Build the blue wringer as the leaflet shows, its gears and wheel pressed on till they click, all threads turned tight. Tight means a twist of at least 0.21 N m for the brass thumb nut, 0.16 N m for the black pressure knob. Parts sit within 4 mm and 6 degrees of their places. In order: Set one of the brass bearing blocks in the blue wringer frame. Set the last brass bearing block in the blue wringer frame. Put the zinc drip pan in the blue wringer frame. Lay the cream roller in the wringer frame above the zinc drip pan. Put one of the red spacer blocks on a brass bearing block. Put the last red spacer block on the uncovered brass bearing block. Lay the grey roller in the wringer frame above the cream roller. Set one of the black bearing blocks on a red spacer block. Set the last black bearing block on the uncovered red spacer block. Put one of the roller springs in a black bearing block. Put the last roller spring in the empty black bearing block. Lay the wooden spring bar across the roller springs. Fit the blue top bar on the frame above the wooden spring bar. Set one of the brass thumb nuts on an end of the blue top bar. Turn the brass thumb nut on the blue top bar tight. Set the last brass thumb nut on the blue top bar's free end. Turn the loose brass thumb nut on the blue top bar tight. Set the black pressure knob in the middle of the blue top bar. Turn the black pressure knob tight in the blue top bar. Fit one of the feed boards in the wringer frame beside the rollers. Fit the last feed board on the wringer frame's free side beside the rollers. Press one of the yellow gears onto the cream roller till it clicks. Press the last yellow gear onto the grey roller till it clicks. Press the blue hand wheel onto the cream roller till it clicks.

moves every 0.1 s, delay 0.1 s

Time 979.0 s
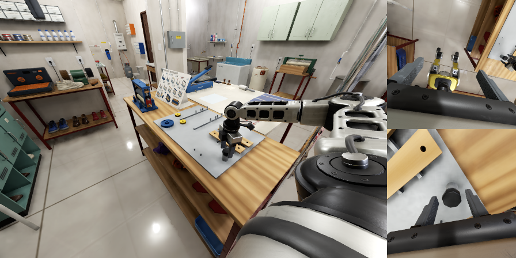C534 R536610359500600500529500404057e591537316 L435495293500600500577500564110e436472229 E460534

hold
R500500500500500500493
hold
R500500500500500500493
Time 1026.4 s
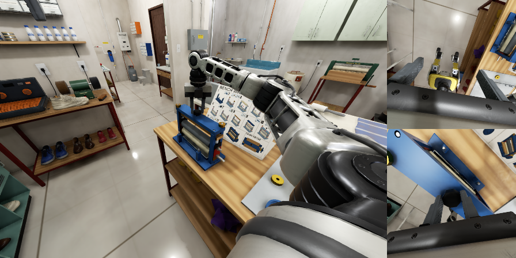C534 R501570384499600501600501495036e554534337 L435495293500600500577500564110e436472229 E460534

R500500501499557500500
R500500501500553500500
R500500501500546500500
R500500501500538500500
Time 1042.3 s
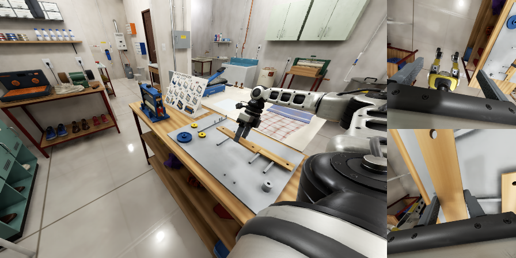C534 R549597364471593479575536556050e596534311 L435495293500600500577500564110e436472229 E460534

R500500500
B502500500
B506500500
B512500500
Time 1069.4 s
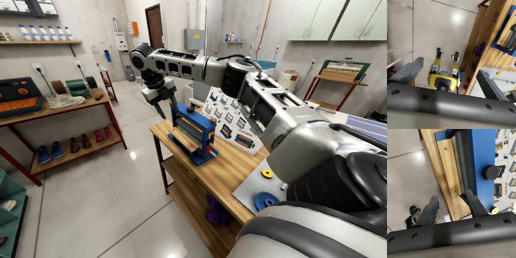C534 R473563369525595519575469558056e527521336 L436495293500600500577500564110e436472229 E460534

hold
hold
B496500500
B484500501
B469500503
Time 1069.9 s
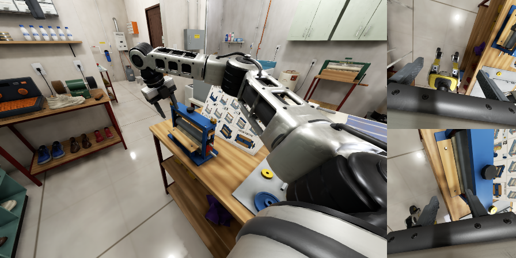C534 R473563369525595519575469558056e527520336 L435495293500600500577500564110e436472228 E460534

B456500504
B451500504
B456500503
B469500503
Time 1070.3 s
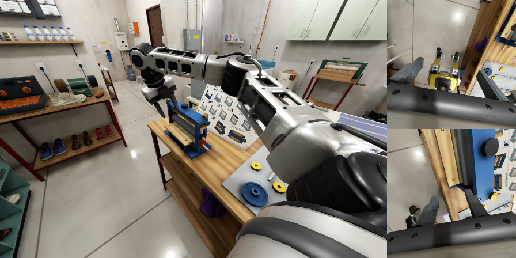C534 R473563369525595519575469558056e527520336 L436495293500600500577500564110e436472229 E460534

B486500501
hold
hold
hold
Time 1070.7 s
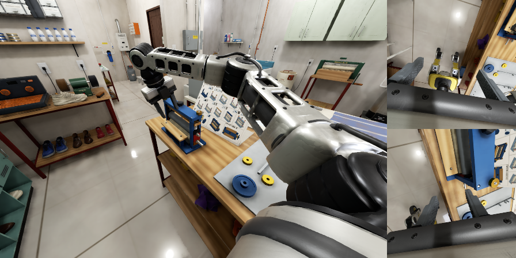C534 R473563369525595519575469558056e527520336 L435495293500600500577500564110e436472229 E460534

hold
hold
hold
hold
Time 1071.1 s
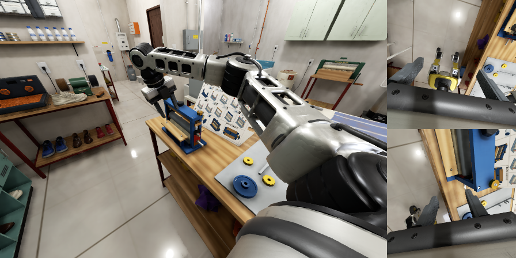C534 R473563369525595519575469558056e527520336 L435495293500600500577500564110e436472229 E460534

hold
R510500498498501500508e510495500
R521500497496501499500e519491500
R536500495494502498500e530490500
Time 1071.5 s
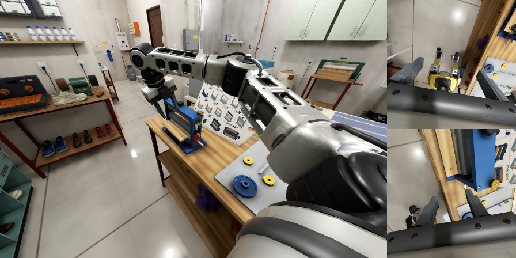C534 R474563369525595518575469558064e528519336 L435495293500600500577500564110e436472229 E460534

R547502493492502498500e541489498
R554507491490503498500e545496498
R555512490489504498500e545506497
R554519491488504498500e543513496
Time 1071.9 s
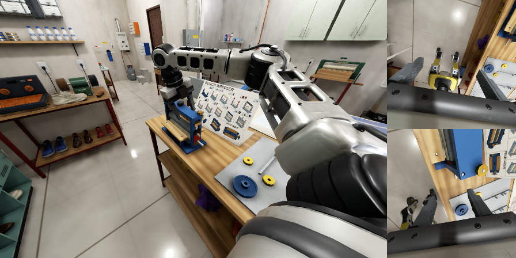C534 R493564366528596507576474559064e544516335 L435495293500600500577500564110e436472229 E460534

R552523492489503498500
R549528492489503498500
R547532491489503498500
R546533492489503499500
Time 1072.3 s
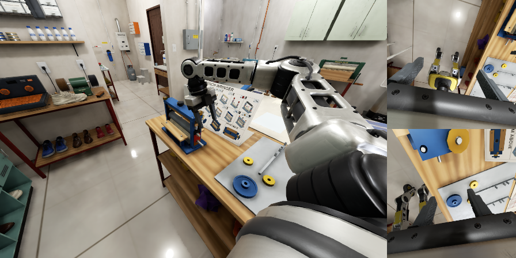C534 R515574362530595489579482559064e561522333 L435495293500600500577500564110e436472229 E460534

R545533492490503499500
R545533492490504499500
R546533492490503498500
R546533493490503498500
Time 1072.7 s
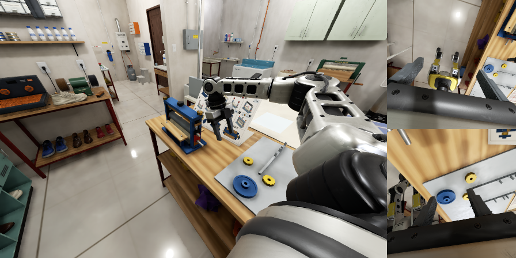C534 R534588358530591473581490557064e574530329 L435495293500600500577500564110e436472229 E460534

R545532493490503499500
R543531493490503499500
R540528493491503499500
R531521495493502499500
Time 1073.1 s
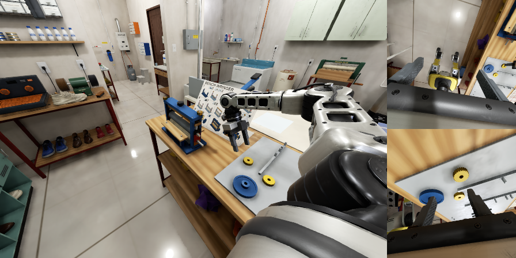C534 R553602355531586458584497555064e581535324 L435495293500600500577500564110e436472229 E460534

R520514497495501499500
R510507498
hold
R500500500
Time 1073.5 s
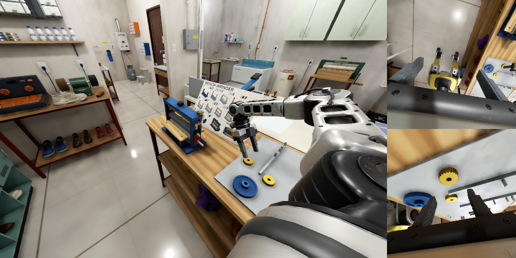C534 R563608353531582451585500553064e582536324 L435495293500600500577500564110e436472229 E460534

hold
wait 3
R499500501
hold
hold
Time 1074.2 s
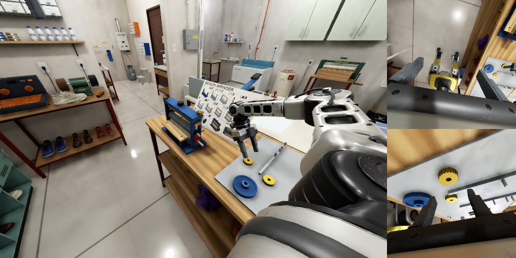C534 R563608354531582451585500553064e582536324 L435495293500600500577500564110e436472229 E460534

hold
R500507499
R500514499
R501518500
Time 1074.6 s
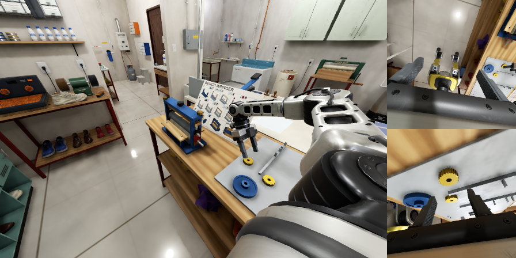C534 R563609354531582452585500553064e582537324 L436495293500600500577500564110e436472229 E460534

R500517500
R500515500
R500512500
R500510500
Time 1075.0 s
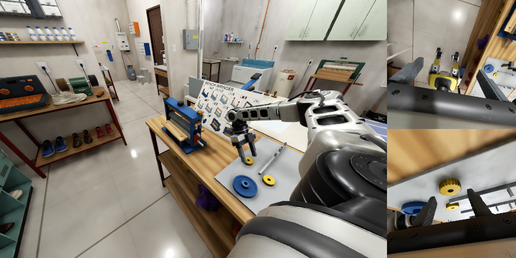C534 R563617353531582451585500553064e579538325 L436495293500600500577500564110e436472229 E460534

R500509500
hold
hold
R500500500
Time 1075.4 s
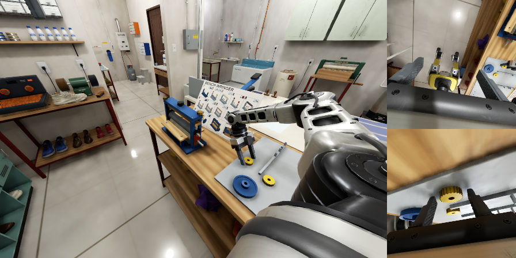C534 R563620354531582451585500553064e578539326 L435495293500600500577500564110e436472229 E460534

hold
R500500500500501500460
R500500500500501500460
R500500500500500500460
R500500500500500500490
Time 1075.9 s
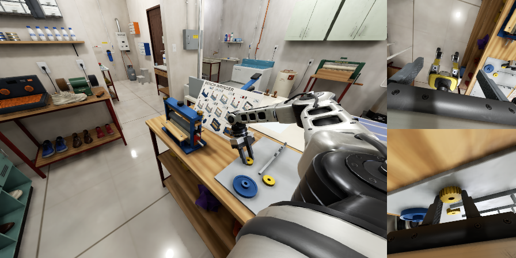C534 R563620354530582451585500552039e578539326 L435495293500600500577500564110e436472229 E460534

R500499500500500500490
R500492500500500500490
R500482500
R500468500
R499459500501500501500
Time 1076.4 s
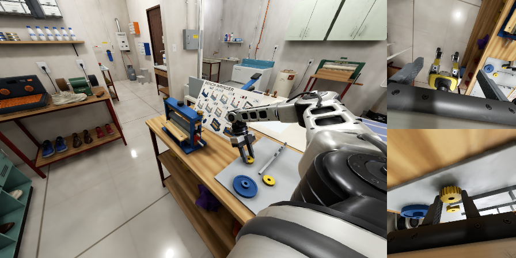C534 R563617354530582451585500553039e579538325 L435495293500600500577500564110e436472229 E460534

R495459501504500503500
R490467501507499505500
R484484502511499507500
R481500503515499509500
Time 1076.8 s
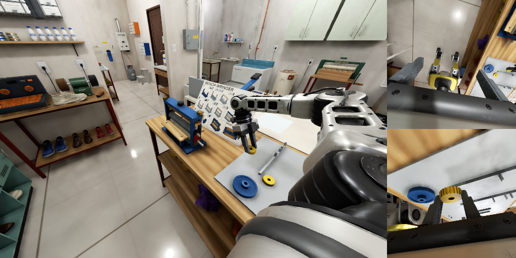C534 R561601354527586457585500553039e586536320 L435495293500600500577500564110e436472229 E460534

R479507504516498511500
R479508504517498511500
R479508504517499511500
R479508504516499511500
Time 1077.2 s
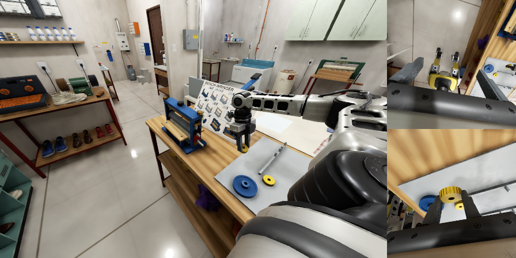C534 R552602355515597478583500555039e592536315 L435495293500600500577500564110e436472229 E460534

R479507504516498511500
R479506504516498511500e511507485 Le500500501
R478505504516499511500
R478505505517499511500
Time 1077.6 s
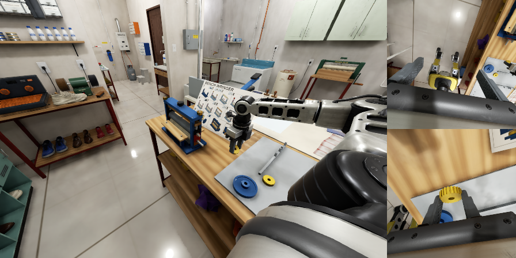C534 R544605357499600502582499557039e597537309 L435495293500600500577500564110e436472229 E460534

R480506504517499510500
R479506504517499511500
R479505504516498511500
R479504503516498511500
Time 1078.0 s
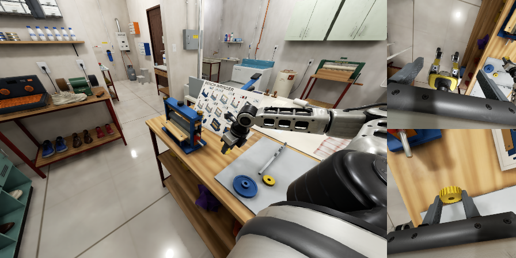C534 R534607359484595527582498558039e601539303 L436495293500600500577500564110e436472229 E460534

R479503504517499511500
R479503503517499510500
R480503504517498510500
R479502504516498511500
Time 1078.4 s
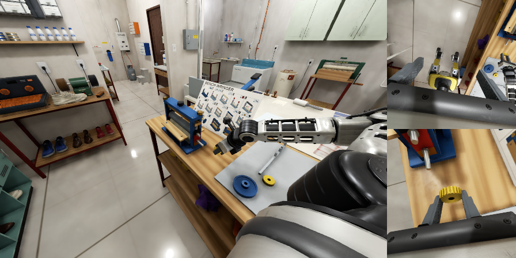C534 R525609361469582548581496559039e602540301 L435495293500600500577500564110e436472229 E460534

R480502503516498510500e494500509
R482501502515499509500e492497513
R486501501511499508500e492497512
R490500502508499506500
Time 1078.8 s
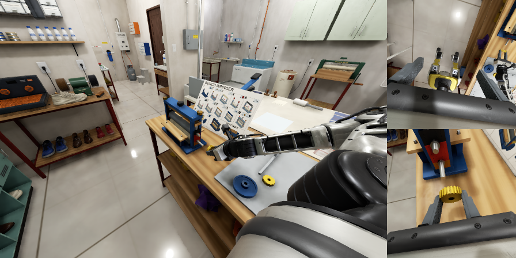C534 R517610361457564564580494560039e600540305 L435495293500600500577500564110e436472229 E460534

hold
R499499501
R500499500
hold
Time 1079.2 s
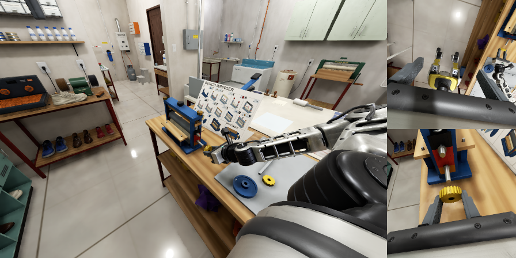C534 R514610362453557567580494560039e598539307 L436495293500600500577500564110e436472229 E460534

R499500501
R497500504
R494499507
R493499509
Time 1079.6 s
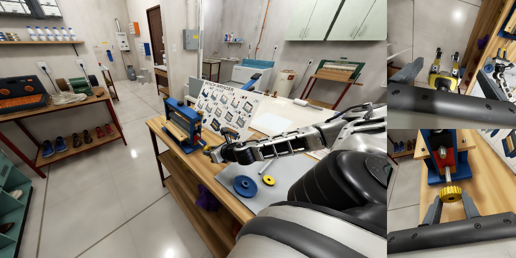C534 R513610363453557567580494560039e597539308 L435495293500600500577500564110e436472229 E460534

R494500508500501500500
R496500505
hold
hold
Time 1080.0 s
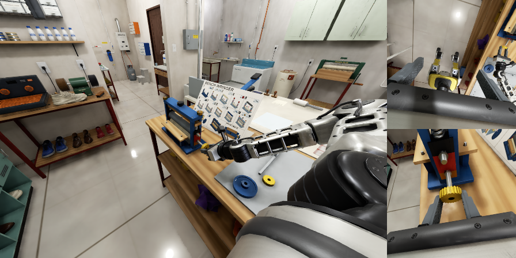C534 R511610365454557568580494560039e595539312 L435495293500600500577500564110e436472229 E460534

hold
hold
hold
R501500500
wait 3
R499500501
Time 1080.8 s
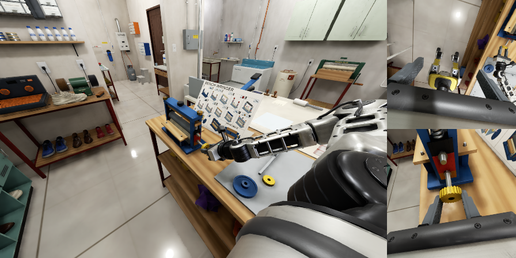C534 R511610366454557568580494560039e595539311 L435495293500600500577500564110e436472229 E460534

R498500502
R497500504
R496500505
R496500505
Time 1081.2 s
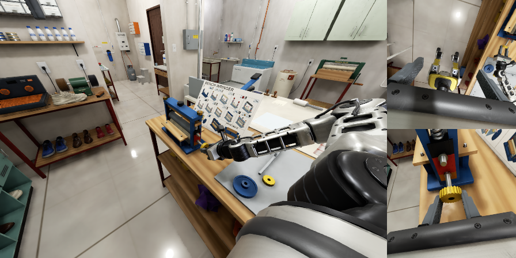C534 R511610367454557568580494559039e594539312 L435495293500600500577500564110e436472229 E460534

R496500504
R497500504
R497500505
R496500505
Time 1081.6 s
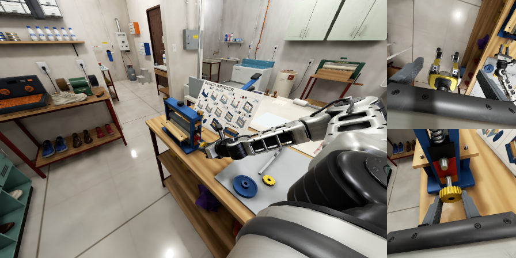C534 R509610369454557568580494559039e592538314 L435495293500600500577500564110e436472229 E460534

R496500504
R497500504
R497500505
R496500505e496501502
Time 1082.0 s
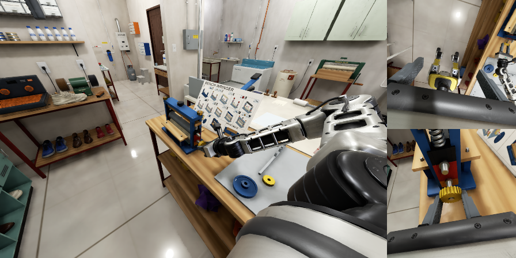C534 R508610371454557568580494560039e590538316 L435495293500600500577500564110e436472229 E460534

R496500504e497502502
R497500504e497501502
R496499505e496500503
R496500505e496500503
